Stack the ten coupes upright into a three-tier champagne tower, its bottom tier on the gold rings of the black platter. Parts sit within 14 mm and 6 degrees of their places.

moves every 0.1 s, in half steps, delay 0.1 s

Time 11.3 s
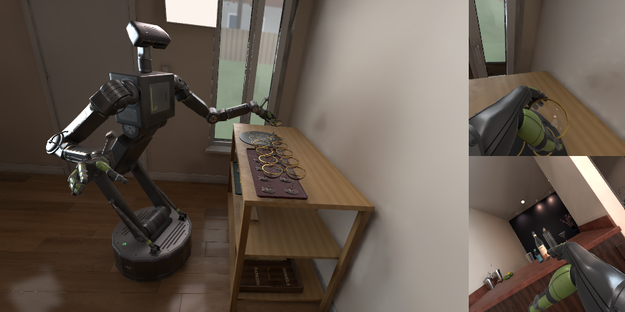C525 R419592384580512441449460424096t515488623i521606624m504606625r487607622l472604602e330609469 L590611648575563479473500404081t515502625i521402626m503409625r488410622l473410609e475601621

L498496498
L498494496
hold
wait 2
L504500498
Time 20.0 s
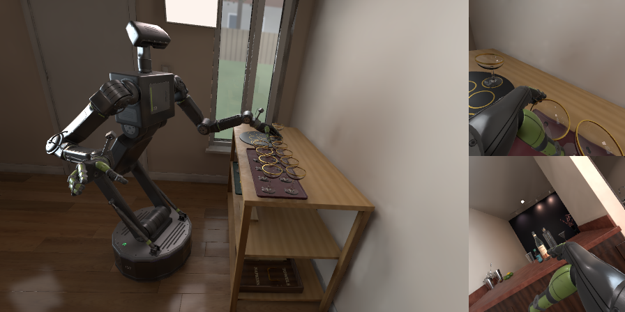C525 R419592384580512441449460423096t515488623i521606624m504606625r487607622l472604602e330609469 L578619574554563445428500430096t515512623i521394624m504394625r487393622l472396602e466616603

Lt500490501i500508501m500505500r500505500l500503502
L500500502t500499500i500499500m500505500r500505500l500504502
L500500502m500505500r500505500
Lm500505500r500505500l500503502
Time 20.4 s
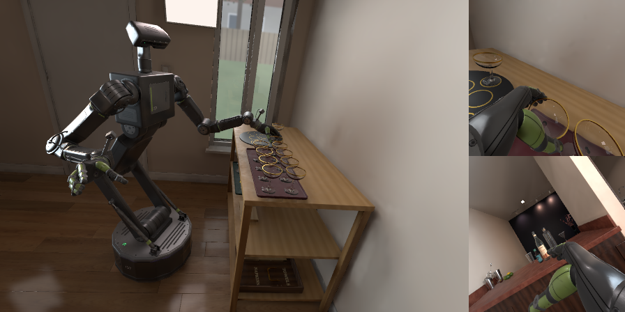C525 R419592384580512441449460423096t515488623i521606624m504606625r487607622l472604602e330609469 L579619574554563445428500430089t515504624i521400625m504401625r488401622l472401605e466616602

Lm500505500r500505500
Lm500505500r500505500l500502501
Lm500505500r500505500l500505502
Lm500505500r500505500l500505502
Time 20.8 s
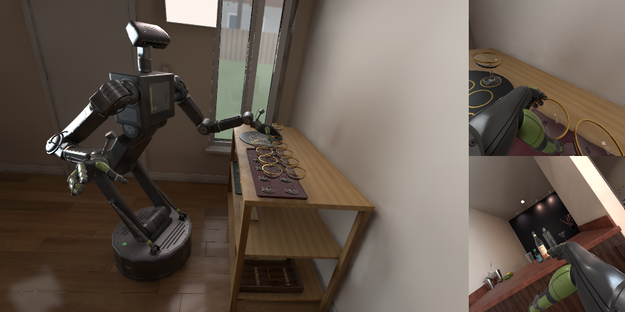C525 R419592384580512441449460423096t515488623i521606624m504606625r487607622l472604602e330609469 L579619574554563445428500430087t515505624i521399625m504407625r488407622l472404607e466616602

Lm500505500r500505500
Lt500498500i500502500m499500500r500501500l500505501
Lt500488502i500507502m500502500l501500500
Lt500478502i500511502m500504500l500499500
Lt500471501i500514503m500507500
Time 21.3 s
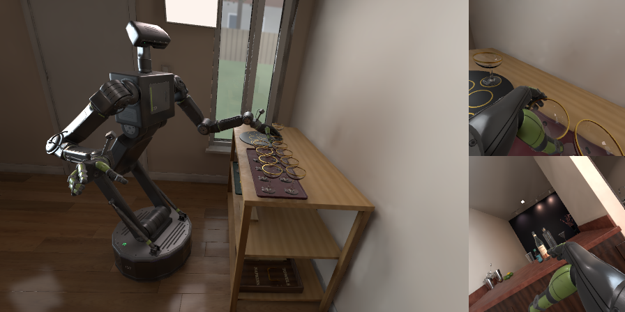C525 R419592384580512441449460423096t515488623i521606624m504606625r487607622l472604602e330609469 L579620574554563445428500430084t515504624i521400625m504409625r488411622l472411609e466616602

L500496502t500474500i500515502
L498488506t501475500m500508499
L498478510i500516502m501509499
L497466514
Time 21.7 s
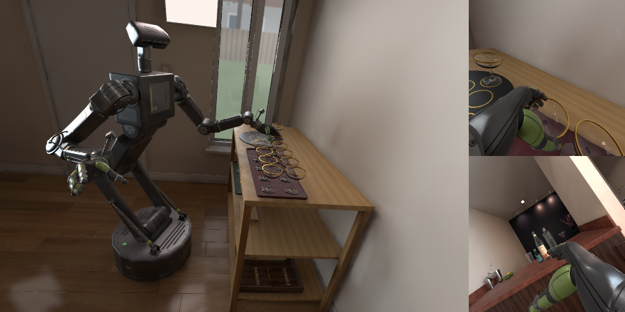C525 R419592384580512441449460423096t515488623i521606624m504606625r487607622l472604602e330609469 L579619574554564445428500430080t514500625i521401625m504409625r488410622l472408608e466616603

L495462520498496500500
L490464537498488500500
L486470553500480500500
L483478565500474500500e491504512
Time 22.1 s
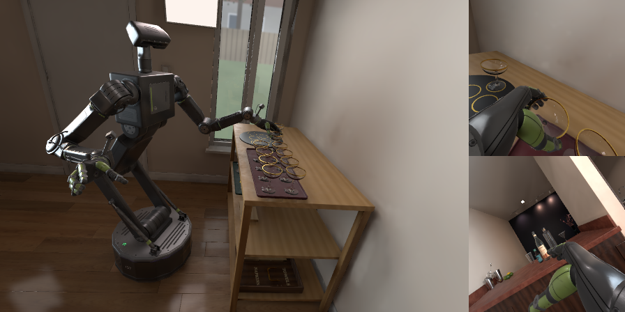C525 R419592384580512441449460423096t515488623i521606624m504606625r487607622l472604602e330609469 L578612579556563446431499427080t514501625i521402625m504409625r488410622l472408608e467615604

L483484569500468500500t503475500i499513502e490506510
L485488567500466500500
L485492563500466500500
L487494561500466500500
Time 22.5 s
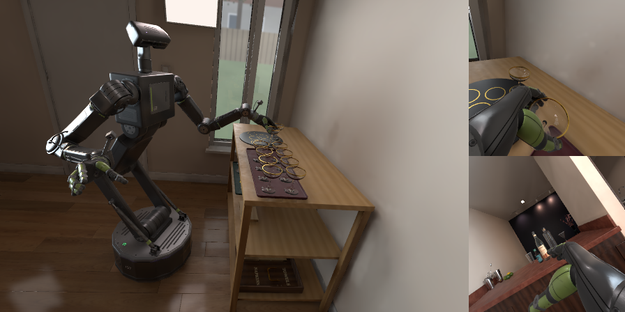C525 R419592384580512441449460423096t515488623i521606624m504606625r487607622l472604602e330609469 L575609594567563460449500414080t515500625i521402625m504409625r488410622l472408608e465616606

L487496559500464500500
L489498559500464500500
L489500559500466500500
L489502565500466500500
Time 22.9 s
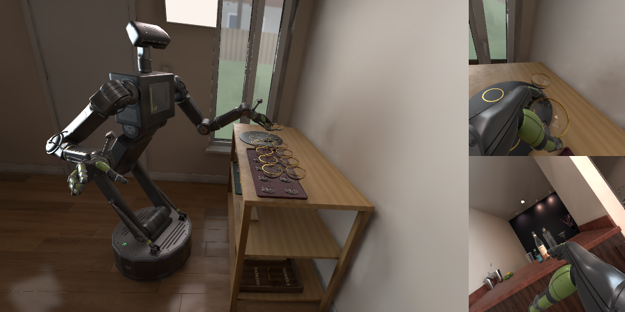C525 R419592384580512441449460423096t515488623i521606624m504606625r487607622l472604602e330609469 L573608607575563479473500404080t515500625i521401625m504409625r488410622l472408608e465617603

L489506567500466500500
L491510568500468500500e506494508
L493512564500472500500e507492512
L494512550500480500500
